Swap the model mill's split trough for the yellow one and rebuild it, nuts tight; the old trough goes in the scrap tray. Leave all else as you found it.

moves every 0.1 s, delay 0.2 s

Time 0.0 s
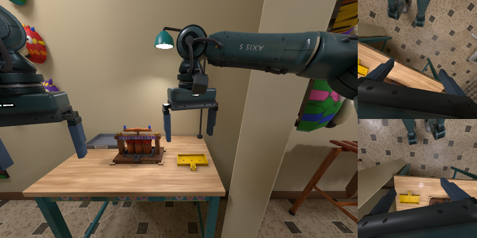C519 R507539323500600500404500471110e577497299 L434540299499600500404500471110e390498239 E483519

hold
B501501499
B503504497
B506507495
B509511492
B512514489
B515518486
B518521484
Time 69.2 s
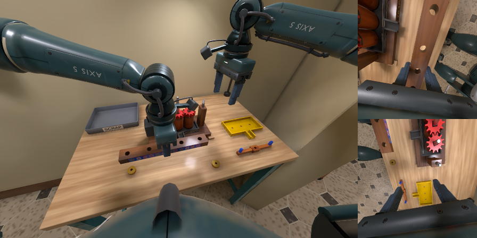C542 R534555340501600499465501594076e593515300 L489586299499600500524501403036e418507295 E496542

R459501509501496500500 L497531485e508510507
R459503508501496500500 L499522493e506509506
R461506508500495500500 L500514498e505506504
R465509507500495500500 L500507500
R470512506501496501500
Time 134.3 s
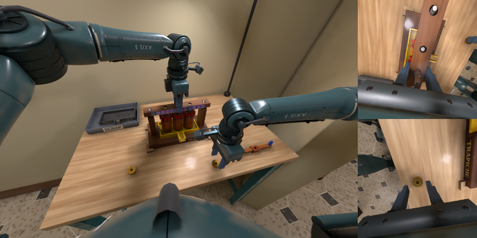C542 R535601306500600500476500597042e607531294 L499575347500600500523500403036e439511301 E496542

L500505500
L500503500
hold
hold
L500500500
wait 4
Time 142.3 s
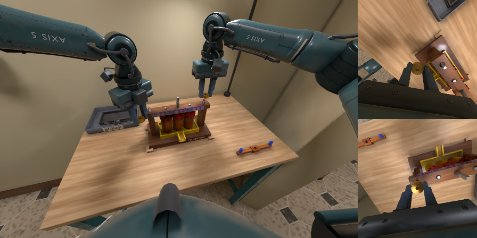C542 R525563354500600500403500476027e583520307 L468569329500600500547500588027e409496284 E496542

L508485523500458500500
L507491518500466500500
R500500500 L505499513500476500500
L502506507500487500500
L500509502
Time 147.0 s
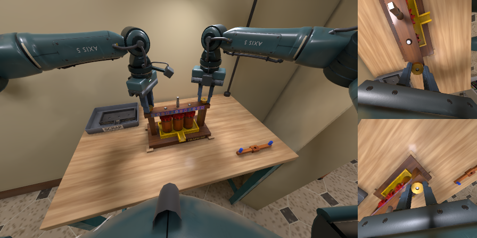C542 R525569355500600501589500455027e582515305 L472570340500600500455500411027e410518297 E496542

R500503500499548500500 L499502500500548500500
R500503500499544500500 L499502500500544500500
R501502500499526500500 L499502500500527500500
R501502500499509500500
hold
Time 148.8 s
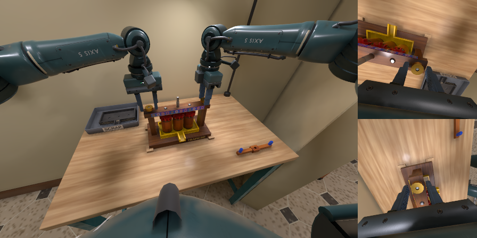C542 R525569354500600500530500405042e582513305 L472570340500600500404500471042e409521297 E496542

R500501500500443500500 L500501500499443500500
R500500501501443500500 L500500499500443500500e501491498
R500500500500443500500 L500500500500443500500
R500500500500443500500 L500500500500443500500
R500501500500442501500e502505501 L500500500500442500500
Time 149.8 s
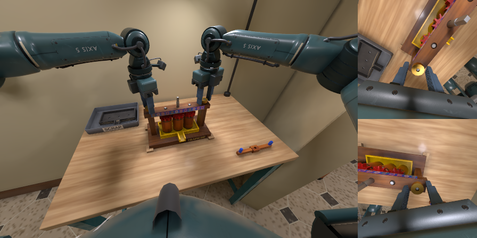C542 R525570354500600500569500573042e583520307 L472571341501600500573499431042e410514295 E496542

R500501500500443501500e502502500 L501500500500443500500
R500500500501443500500 L500500500500443500500
R500499500501442500500 L500500500500443500500
R500500500500443500500 L500500500499443500500
R500501500500444500500 L500500500499443500500e506488496
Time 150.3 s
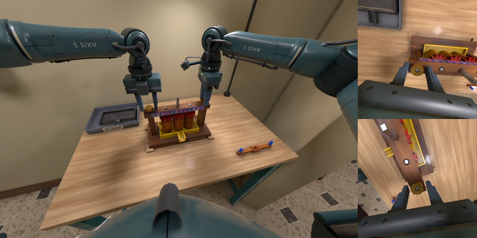C542 R525570354500600501468499595042e584523307 L472571341501600501595499531042e412509294 E496542

R500501500500443500500 L500500500500443500500
R500499500500442500500 L500499500500443501500
R500500500500443500500 L500500500500443500500
R500500500500445500479e499501501 L500500500500445500479
R500500500500464500500 L500500499500464500500
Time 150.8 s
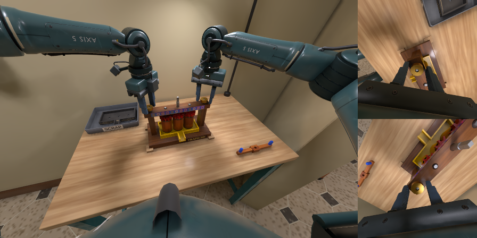C542 R525569354499600500402499518042e584525308 L472570341500600500519500598042e415503292 E496542

R500500500500487500500 L500500500500487500500
hold
hold
L500500501500500500492
R500500500500503500492 L500500501500503500500
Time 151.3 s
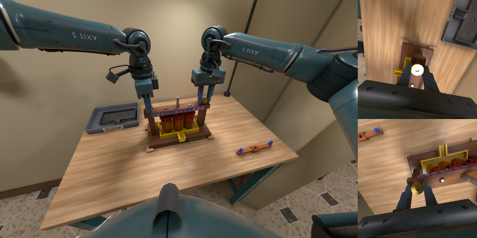C542 R525570354499600499403499476027e584526308 L472571340500600500476499597027e416501291 E496542

R500500500500521500500 L500500501500522500500
R500501500500543500500 L500500501500544500500
R500501500500555500500 L500500501500555500500
R500501500500557500500 L500500501500557500500
R500501500499557500500e499493499 L500501501500557500500
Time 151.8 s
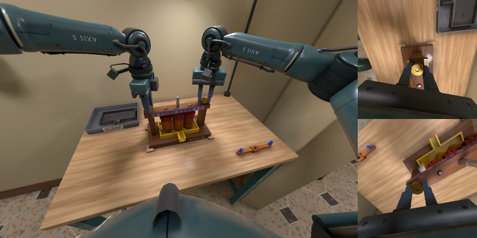C542 R525570354499600500404499529027e584525308 L472571340500600500529500596027e414505293 E496542

R500501500499557500500 L500501501500558500500
R500501500500557499500 L499501501500558500500e497508502
R500501500500557500500 L499501501500558500500
R500501500499557500500 L499501501500557500500
R500501500499557500500 L499501501500556500500
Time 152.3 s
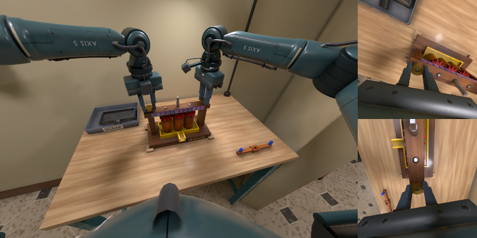C542 R525569355499600501479499598027e584522307 L472570340500600500598500520027e412510294 E496542

R500501500500557500500 L499501501500557500500
R500501500499558500500 L499501501500558500500
R500501500499557500500e498492499 L499501501500557500500e498506502
R500501500499557500500 L499501501500557500500
R500501500499557500500 L499501501500557500500
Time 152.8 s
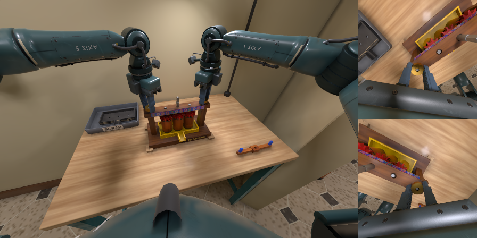C542 R525570355500600501576499565027e583519307 L472571340500600500564500423027e410515296 E496542

R500501500499557500500 L499501501500556500500
R500501500499557500500 L499501501500557500500
R500501500499557500500 L499501501500557500500
R500501500499557500500e497492498 L499501501500557500500e499504501
R500501500499557500500 L499501501500557500500
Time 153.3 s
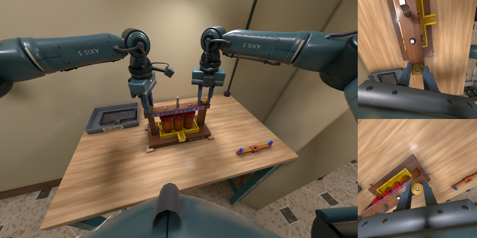C542 R525570355500600501593500464027e583517306 L472571340500600500464500407027e410520297 E496542

R500501500500557499500 L499501501500557500500
R500501500499554499500 L499501501500554500500
R500501500499535500500 L499501501500535500500
R500501500500514500500 L499501501500513500500
hold
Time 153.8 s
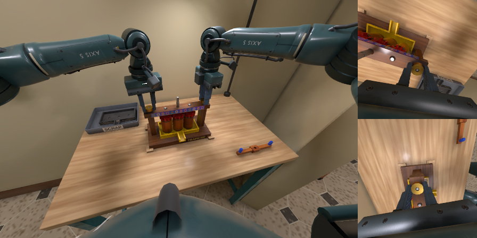C542 R525570355500600500527500404027e582513305 L472571340500600500403500474027e409522298 E496542

L499500501500500500500
hold
L500500500
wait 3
R500501500499500500515 L500500500500500500515
hold
hold
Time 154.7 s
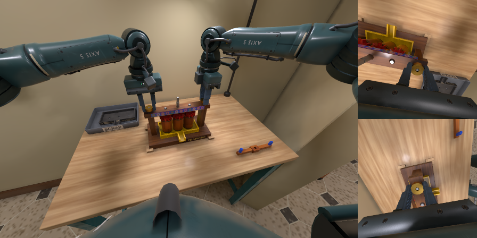C542 R525570354500600500524500403029e582513305 L472571340500600500403500477028e409522298 E496542

L500500500
R500499500500499500500 L500500500500499500500
R500499500501483500500 L500500500500483500500
R500499500501460500500 L500501500500460500500
R501500500500447500500 L500501500500447500500
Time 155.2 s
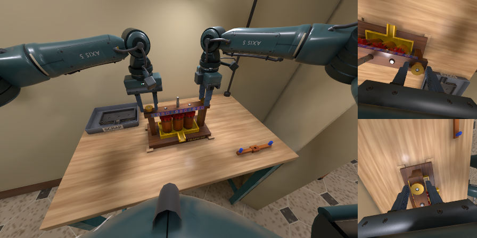C542 R525570354500600500534500406042e582514305 L472571340500600500406500467042e410522298 E496542

R500500500500443500500 L500500500500443500500
R500500500500443500500 L500500500500443500500e500493498
R500500500500443500500 L500500500500443500500
R500500500500443500500 L500499500500443500500
R500500501500443500500 L500500500500443500500
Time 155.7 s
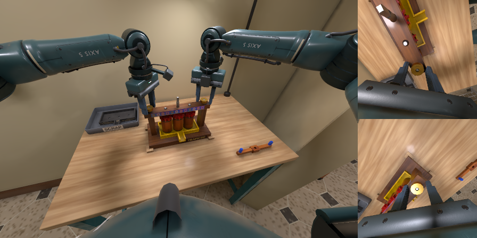C542 R526570354501600500598499481042e583518306 L472571340500600500481500402042e410520297 E496542

R500500500500443500500e501503500 L500500500500443500500e500491497
R500500500500443501500 L500500500500443500500
R500500500500443501500 L500500500500443500500
R500500500500443500500 L500500500500443500500
R499500500500443500500 L500500500500443500500
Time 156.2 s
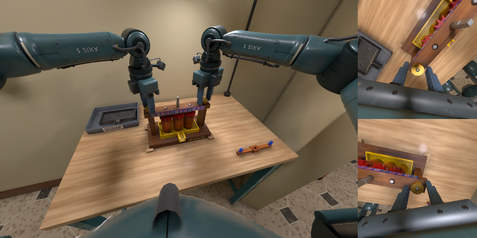C542 R526570354500600501564500577042e584520307 L472571340500600500577500436042e410516296 E496542

R500500500500443500500 L500499500500443500500e503488497
R500500500500442500500 L500500500500442500500
R500500500500443500500 L501500500500443500500
R500501500500443500500e500502500 L501501500500444500500
R500500500500443500500 L500500500500443500500
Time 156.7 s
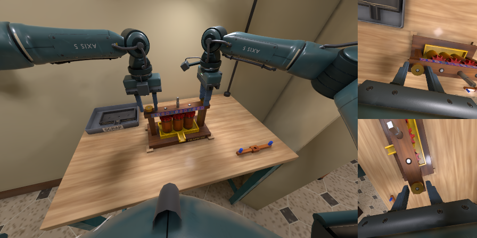C542 R525570354500600500463500593042e584524308 L472571340501600500593499537042e411511294 E496542

R500499500500444501500 L500499500500443500500
R500500500500443501500 L500499500500443500500e505487496
R500500500500443500500 L500500500499443500500
R499500500500443500479 L500500500499444500479
R500501500500460500500 L500500500500460500500
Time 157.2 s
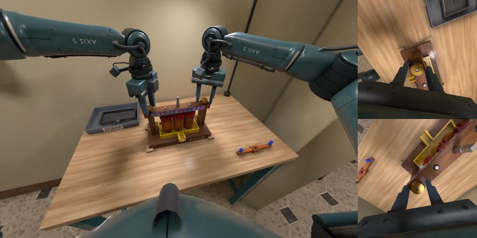C542 R525570354499600500401499512042e584525308 L472571340500600500512500599042e414505293 E496542

R501500500500483500500 L500500500500483500500
hold
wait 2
R500500500500501500492 L500500500500501500492
R500500500500517500500 L500500500500517500500
R500500500500540500500 L500500500500540500500
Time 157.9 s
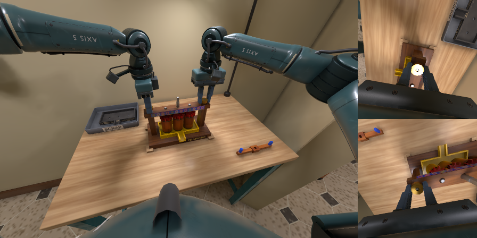C542 R525570354499600499403499476027e584526308 L472571340500600500476500597027e415503292 E496542

R500500500500554499500e501494498 L500500500500553500500
R500500500500557499500 L500500500500556500500
R500500500500557500500 L500500500500557500500e497508503
R500500500500557500500 L500500500500558500500
R500500500500557499500 L500500501500557500500
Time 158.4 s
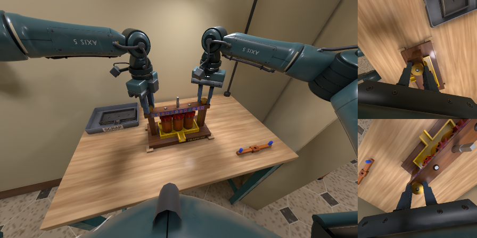C542 R525570354499600500416499554027e584524307 L472571340500600500555500584027e412508294 E496542

R500500500500557500500 L500500501500557500500
R500500500499557500500e498492499 L500500501500557500500
R500500500499557500500 L500500501500557500500
R500500500500557500500 L500500501500557499500
R500500500500557500500 L500500501500557499500e498506501
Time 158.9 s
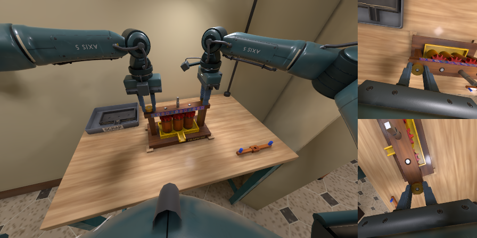C542 R525570355500600501507499600027e584521307 L472571340500600500600500492027e411514296 E496542

R500500500499557500500 L500500501500557500500
R500500500499558500500 L500500501500557500500
R500500500500557500500 L500500501500557499500
R500500500500557500500 L500500500500557499500
R500500500500558500500e498493499 L500500500500557500500
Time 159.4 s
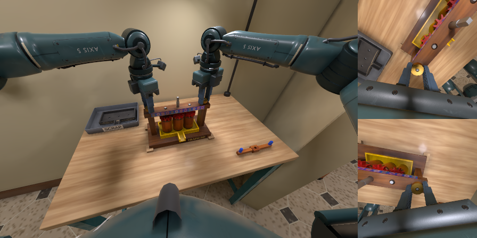C542 R525570354500600501591499542027e583519306 L472571340500600500541500409027e410518297 E496542

R500500500500558500500 L500500500500558500500
R500500500500557500500 L500500500500557500500e499504501
R500500500499557500500 L500500500499557500500
R500500500499557500500 L499500500499557500500
R500500500500556500500e498491497 L499500500500557500500
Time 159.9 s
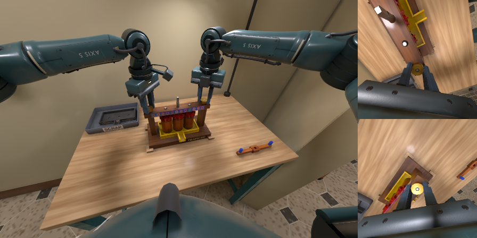C542 R525570354500600500580500440027e583516306 L472571340500600500440500420027e409522298 E496542

R500500500500540500500 L499500500500540500500
R500500500499517500500 L499500500500517500500
hold
hold
R501500500500500500515 L499500500500500500515
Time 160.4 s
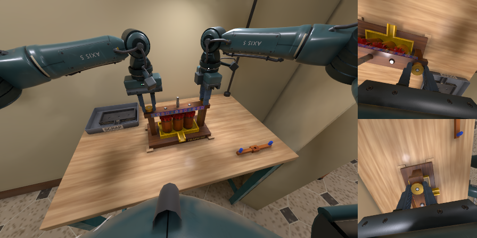C542 R525570354500600500524500403027e582513305 L472571340500600500403500477027e409523298 E496542

hold
R500500500 L500500500
R499500500499500500500
R499500500499493500500 L501500500500492500500
R500500500500471500500 L500500500500471500500
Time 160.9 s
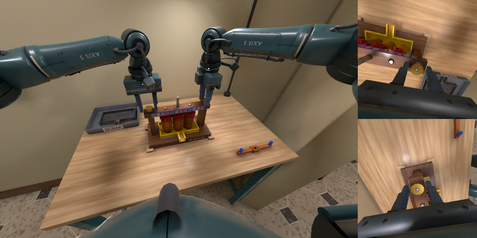C542 R526570355500600500524500403042e582513305 L472571340500600500403500477042e409523298 E496542

R501500500500452500500 L500500500500452500500e500493498
R500499500500445500500 L500500500500445500500
R500500500500443500500 L501500500500443500500
R500500500500442500500 L500500500500442500500
R500500500500443501500 L500499500500443500500e500493498
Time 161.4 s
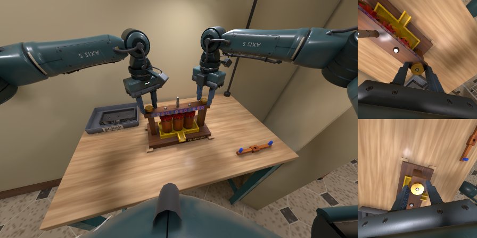C542 R525570355501600500582499442042e582517306 L472571340500600500442500419042e410521297 E496542

R500500500500444501500 L500500500500444500500
R500500500501443500500 L500500500500443500500
R500500500501443500500e501503500 L500500500500442500500e500491497
R500500500500443500500 L500500500500443500500
R500499500500443500500 L500500500500443500500
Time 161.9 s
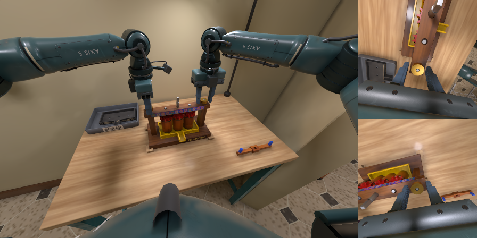C542 R525570354501600501590499544042e583520307 L472571340500600500544500410042e410517296 E496542

R500500500500443500500 L500500500500443500500
R500500500500443500500 L500500500500443500500e502490497
R500500500500443500500 L501499500500443500500
R500500500500443501500 L501500500500443500500
R500501500500443500500e500503501 L500500500500443500500
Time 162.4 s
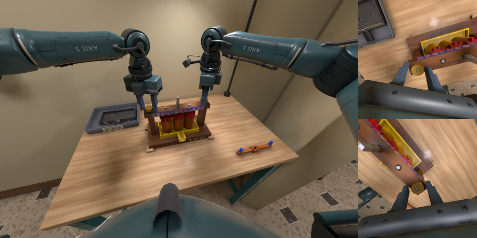C542 R525570354500600501505499600042e584523307 L472571340500600500600500495042e411512295 E496542

R500500500500442500500 L500500500500443500500
R499499500500443500500 L500500500500443500500
R500500500500443500500 L500500500500443500500e506488497
R500501500500443500500 L500500500500443500500
R500500500500443500500 L500500500500443500500
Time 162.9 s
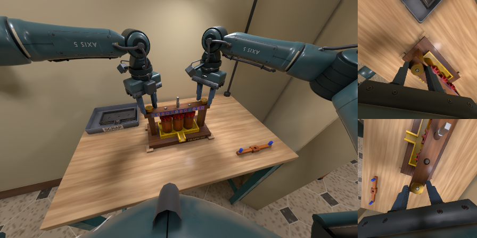C542 R525570354499600500415499552042e584525308 L472571341500600501552499585042e413507293 E496542

R500500500500450500479 L500500500499451500479
R500500500500471500500 L500499500499471500500
hold
hold
hold
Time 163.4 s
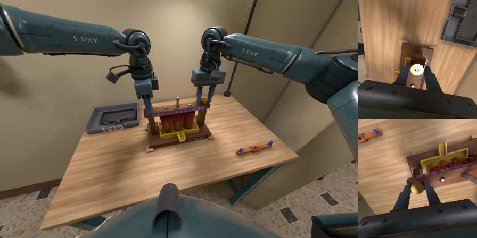C542 R525570354499600500403499476028e584527308 L472571340500600500476500597028e415504292 E496542

hold
R500500500500507500492 L500500500501507500492
R500500500500528500500e500495499 L500500500501529500500
R500500500500548500500 L500500500500548500500
R500500500500556500500 L500500500500555500500
R500500500500557500500 L500500500501557500500e496508503
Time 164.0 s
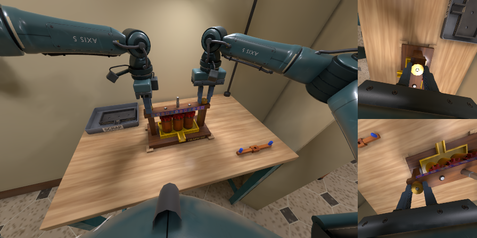C542 R525570354499600500400499504027e584525308 L472571340500600500505500600027e413506293 E496542

R500500500500557500500 L500500500501557500500
R500500500500557500500 L500500501500557500500
R500500500499557500500 L500500501500557500500
R500500500499557500500e498492499 L500500501500557499500
R500500500500558500500 L500500501500558499500
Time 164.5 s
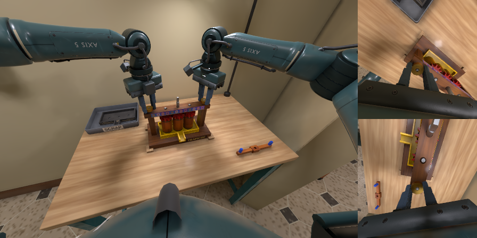C542 R525570355499600501455499589027e584524307 L472571340500600500589500545027e411511295 E496542

R500500500500557500500 L500500501500557499500e497507501
R500500500499557500500 L500500501500557499500
R500500500499558500500 L500500501500558499500
R500500500499557500500 L500500501500557499500
R500500500499557500500 L500500500500557499500
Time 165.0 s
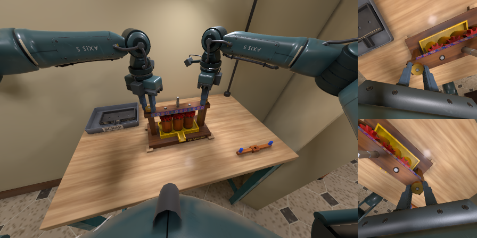C542 R525570354500600501557499582027e584520307 L472571340500600500582500443027e410516296 E496542

R500500500499557500500 L500500500500557499500e498505501
R500500500500557500500 L500500500500557499500
R500500500500557500500 L500500500500557500500
R500500500499557500500e498492498 L500500500499556500500
R500501500499557500500 L500500500499556500500
